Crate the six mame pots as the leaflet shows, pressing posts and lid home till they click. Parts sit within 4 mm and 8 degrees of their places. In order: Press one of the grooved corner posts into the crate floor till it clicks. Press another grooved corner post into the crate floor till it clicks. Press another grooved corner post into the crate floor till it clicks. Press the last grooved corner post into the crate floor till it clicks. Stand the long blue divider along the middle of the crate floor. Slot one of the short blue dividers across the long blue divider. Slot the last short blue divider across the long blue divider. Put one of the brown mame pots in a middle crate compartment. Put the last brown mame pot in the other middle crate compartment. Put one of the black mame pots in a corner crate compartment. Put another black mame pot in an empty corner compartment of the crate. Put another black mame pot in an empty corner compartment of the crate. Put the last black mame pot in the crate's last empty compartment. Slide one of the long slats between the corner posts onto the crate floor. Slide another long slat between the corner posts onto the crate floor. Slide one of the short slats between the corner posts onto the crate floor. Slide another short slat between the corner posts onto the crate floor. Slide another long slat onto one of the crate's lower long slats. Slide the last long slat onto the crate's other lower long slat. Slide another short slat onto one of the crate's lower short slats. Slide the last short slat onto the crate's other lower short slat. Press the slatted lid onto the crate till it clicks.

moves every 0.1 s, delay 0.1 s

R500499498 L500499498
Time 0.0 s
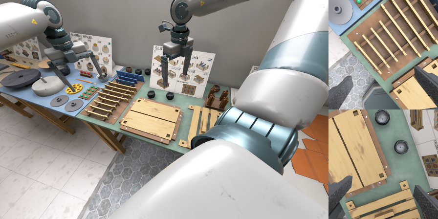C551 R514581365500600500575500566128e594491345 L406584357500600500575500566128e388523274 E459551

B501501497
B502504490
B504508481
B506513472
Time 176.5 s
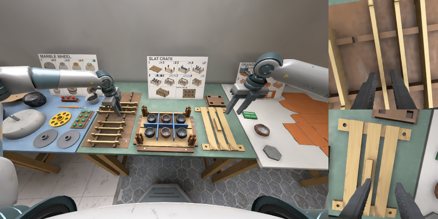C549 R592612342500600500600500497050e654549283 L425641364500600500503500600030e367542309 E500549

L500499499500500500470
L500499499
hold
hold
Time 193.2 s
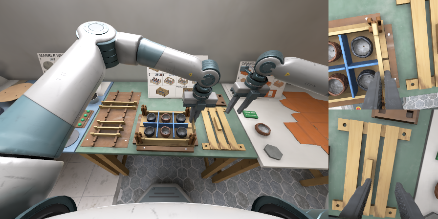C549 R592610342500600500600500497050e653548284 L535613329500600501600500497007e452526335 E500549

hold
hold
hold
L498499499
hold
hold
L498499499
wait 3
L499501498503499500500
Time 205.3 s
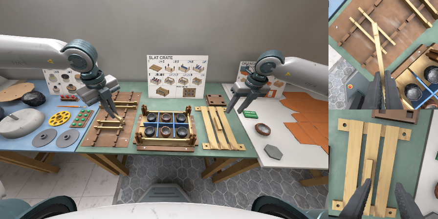C549 R592610342500600500600500497050e654548284 L443597326500600499565500576007e362519298 E500549

L524499503501524499500
L524500504501524499500
L524501504501524500500
L524502503500524500500
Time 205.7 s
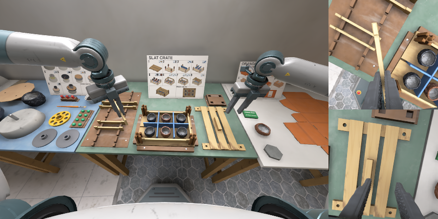C549 R592610342500600500600500497050e654548284 L451597327501600499583500556007e368518305 E500549

L524503503500524500500e524500520
L524504503500524499500
L524506503500524499500
L524509503501524499500
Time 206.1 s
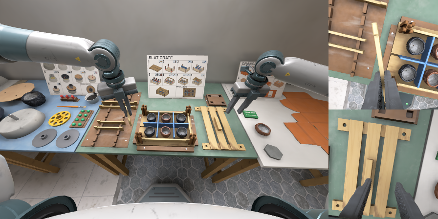C549 R592610342500600500600500497050e654548284 L458599328501600499595500531007e375518311 E500549

L523513504501523500500
L521521503501521500500
L518529503500519500500e522518519
L512531501500513500500e513517514
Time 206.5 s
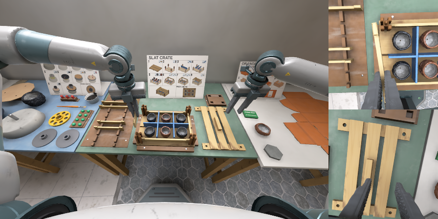C549 R592610342500600500600500497050e654548284 L466604330500600499600500506007e382520317 E500549

L506528500
L501518499
hold
hold
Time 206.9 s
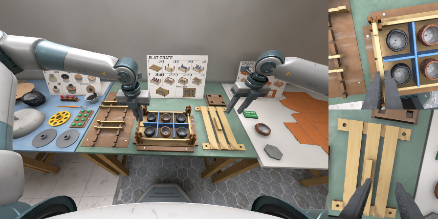C549 R592610342500600500600500497050e654548283 L468612330500600499600500498007e386525321 E500549

hold
hold
L499502499503500500500
L499504499506500500500
L498506498506500499500
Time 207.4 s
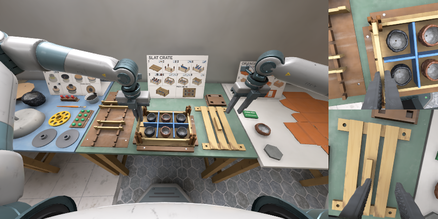C549 R592610342500600500600500497050e654548283 L468613330500600501600500498007e386526321 E500549

L498507498505500499500
L499506498
L499504497
L499503497498500500500
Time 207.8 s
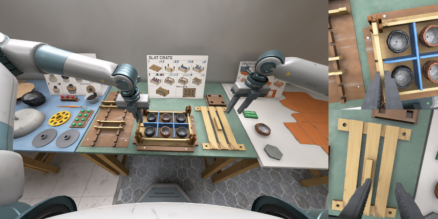C549 R592610342500600500600500497050e654548284 L468615330501600506600499498007e385527321 E500549

L499502498496500500500
L499503499494500500500
L500504499495500500500
L500508500
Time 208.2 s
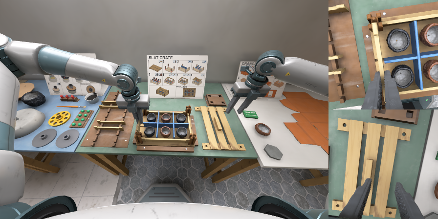C549 R592610342500600500600500497050e654548283 L468616330501600501600499498007e385528321 E500549

L499511500
L499517500
L499521500500500500500
L499524500
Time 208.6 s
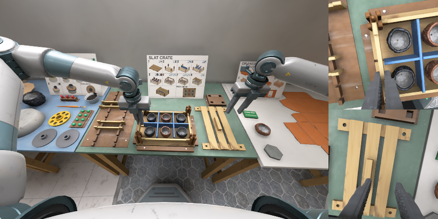C549 R592610342500600500600500497050e654548284 L468620330501600499600499497007e386531322 E500549

L499526499e505515505
L499526499
L499525499
L499521499
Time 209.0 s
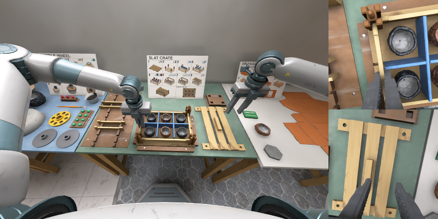C549 R592611342500600500600500497050e654548283 L468629330500600499600500497007e387536324 E500549

L500515499
L500510499
L499506499
hold
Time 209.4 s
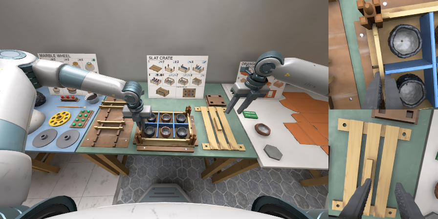C549 R592611342500600500600500497050e654548283 L468635330500600500600500497007e387540324 E500549

L499503499
hold
hold
L499500499
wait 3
L499499499
hold
hold
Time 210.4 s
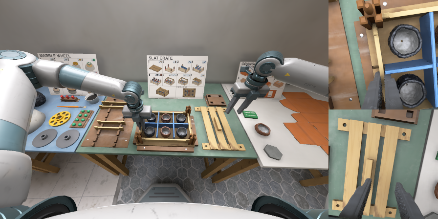C549 R592611342500600500600500497050e654548284 L468635330501600499600499497007e387540324 E500549

hold
L499499499500500500510
L499499499500500500506
hold
hold
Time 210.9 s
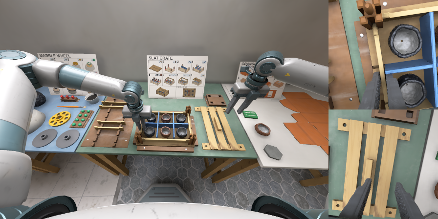C549 R592611342500600500600500497050e654548284 L468635330500600499600500497013e387540324 E500549

L500498499
L500490499
L499478499
L498461501500498500500
L495449504500495500500
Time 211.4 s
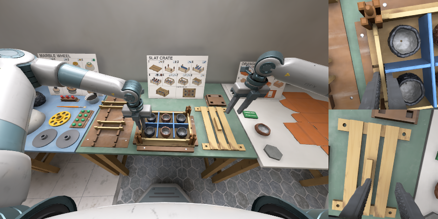C549 R592611342500600500600500497050e654548283 L468632330500600499600500497013e387539324 E500549

L490449510500488500500e489468488
L485456516500482500517
L481470520500478500500
L480480522499477500500
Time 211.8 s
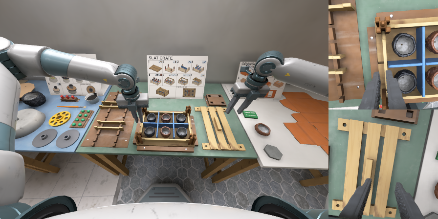C549 R592611342500600500600500497050e654548284 L466616333500600500600500508025e384529321 E500549

L480489522499476500500
L479495523500476500500
L479498523500476500500
L479499523501476500500
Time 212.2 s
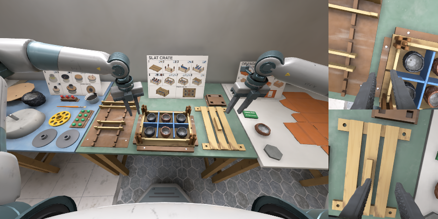C549 R592610342500600500600500497050e654548283 L459611341501600499594500534030e379527317 E500549

L479499523500475501500e493499495
L480499523501475501500e495498496
L480499523500476501500e494499496
L480499523501476500500e496501497
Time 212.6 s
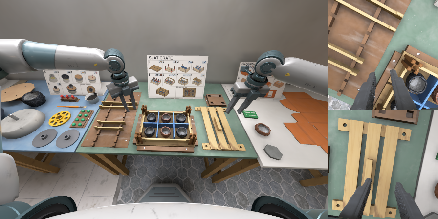C549 R592610342500600500600500497050e654548283 L453611348501600499581500559030e376527315 E500549

L479500523501476500500
L479500523501476500500
L480500523500476500500
L480501523500476500500
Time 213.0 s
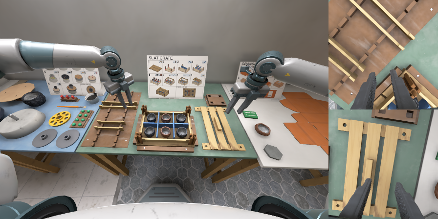C549 R592611342500600500600500497050e654548283 L446612356501600500562500578030e374527313 E500549

L480502523500476500500
L480503522501476501500
L479504522501475501500
L480506522501476501500
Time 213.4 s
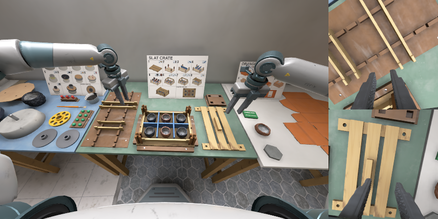C549 R592611342500600500600500497050e654548283 L440612364501600499539500592030e373529313 E500549

L480508521500477500500e503503503
L483511519500479500500e504504504
L486513515501484500500
L491514510501489500500
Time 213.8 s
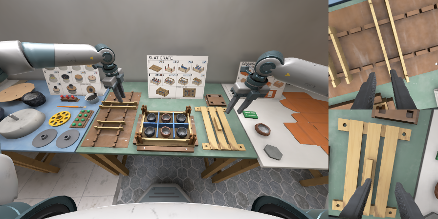C549 R592610342500600500600500497050e654548283 L434615371500600499513501599030e374530313 E500549

L494511505501494500500
hold
hold
hold
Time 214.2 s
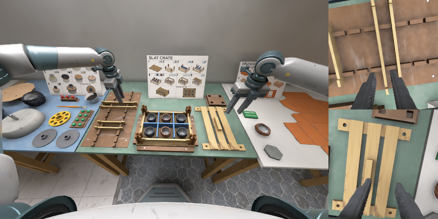C549 R592610342500600500600500497050e654548283 L432619374500600500503500600030e374532314 E500549

L499500499
L496506499
L492515499
L486527499500500501500
L484536499
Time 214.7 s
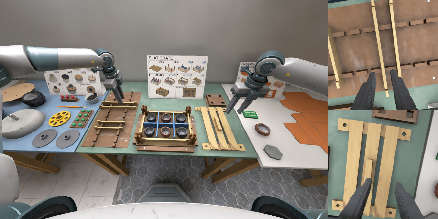C549 R592610342500600500600500497050e654548283 L431621374500600500503500600030e373533314 E500549

L486540499
L490540499
L494533499
L497525499
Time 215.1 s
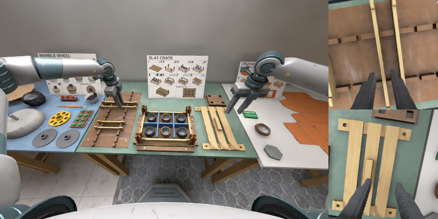C549 R592610342500600500600500497050e654548283 L426633374500600500503500600030e372539314 E500549

L499515499
hold
hold
hold
